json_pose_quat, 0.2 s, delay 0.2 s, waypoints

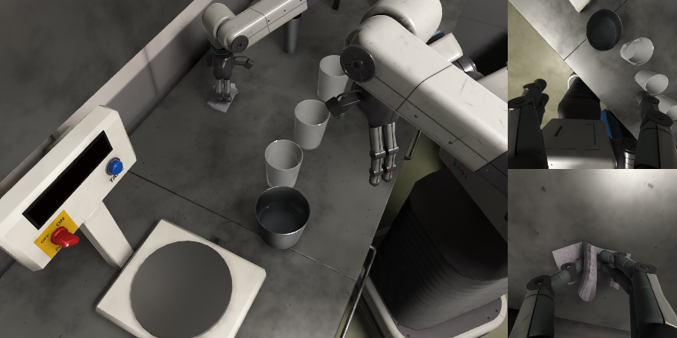R 588 -570 20, 0 2 -100, 42 91 2, 20, tips 0 -19 144, 12 18 146, -12 19 146. L 484 -78 322, 0 0 -100, 0 -100 0, 126, tips 0 75 145, 12 -74 147, -12 -74 147. Camera 798 260 854, -19 -54 -82, -94 34 0
{"right": {"position": [0.588, -0.570, 0.020], "rotation": [0.001, -0.217, -0.976, -0.010], "gripper": 0.020, "thumb": [0.000, -0.019, 0.144], "index": [0.012, 0.018, 0.146], "middle": [-0.012, 0.019, 0.146]}, "left": {"position": [0.484, -0.078, 0.322], "rotation": [0.001, -1.000, 0.000, 0.001], "gripper": 0.126, "thumb": [0.000, 0.075, 0.145], "index": [0.012, -0.074, 0.147], "middle": [-0.012, -0.074, 0.147]}}

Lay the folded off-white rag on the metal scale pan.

{"right": {"position": [0.587, -0.573, 0.022], "rotation": [0.000, -0.270, -0.963, -0.010], "gripper": 0.027, "thumb": [0.000, -0.022, 0.145], "index": [0.012, 0.021, 0.146], "middle": [-0.012, 0.020, 0.146]}, "left": {"rotation": [0.000, -1.000, 0.000, 0.000]}}
